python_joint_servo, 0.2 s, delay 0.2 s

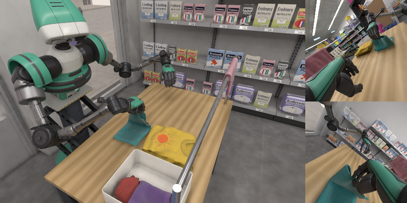R joints 50 23 -31 100 84 -80 -46, 493 9 107, 0 34 -94, -1 94 34, 0, tips 15 41 122, 21 55 125, 4 55 124, -12 51 122, -27 54 110. L joints 25 41 17 96 92 -84 -53, 527 335 117, 24 -34 -91, -52 74 -42, 33, tips 15 -23 125, 21 -71 125, 4 -71 125, -13 -72 122, -28 -73 110. Torso joints 172. Base. Camera 931 -619 666, -39 74 -55, 89 46 -2
right.servo_j([0.869, 0.399, -0.539, 1.741, 1.458, -1.391, -0.799])
right.gripper.move(0.000)
right.move_thumb(0.015, 0.041, 0.122)
right.move_index(0.021, 0.055, 0.125)
right.move_middle(0.004, 0.055, 0.124)
right.move_ring(-0.012, 0.051, 0.122)
right.move_little(-0.027, 0.054, 0.110)
left.servo_j([0.435, 0.712, 0.300, 1.680, 1.599, -1.467, -0.930])
left.gripper.move(0.033)
left.move_thumb(0.015, -0.023, 0.125)
left.move_index(0.021, -0.071, 0.125)
left.move_middle(0.004, -0.071, 0.125)
left.move_ring(-0.013, -0.072, 0.122)
left.move_little(-0.028, -0.073, 0.110)
torso.move(0.172)
base.move(0.000, 0.000, 0.000)

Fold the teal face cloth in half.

right.servo_j([0.793, 0.434, -0.465, 1.747, 1.537, -1.370, -0.883])
right.move_thumb(0.016, 0.047, 0.120)
right.move_index(0.021, 0.051, 0.123)
right.move_middle(0.004, 0.054, 0.124)
left.move_index(0.021, -0.071, 0.126)
